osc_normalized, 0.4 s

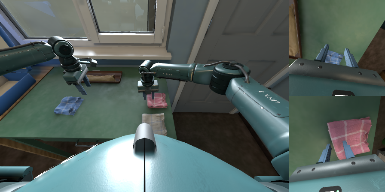R 509 -27 778, 0 -8 -100, 0 -100 8, 38. L 475 299 891, -1 0 -100, -100 -1 1, 50. Base. Head 0 50. Camera 106 0 1268, 65 0 -76, 0 -100 0

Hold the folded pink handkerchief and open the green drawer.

[0.000, 0.002, -0.086, 0.000, 0.000, 0.000, 0.31, 0.000, 0.000, 0.000, 0.000, 0.000, 0.000, 0.09, 0.000, 0.000, 0.000, 0.000, 0.000]
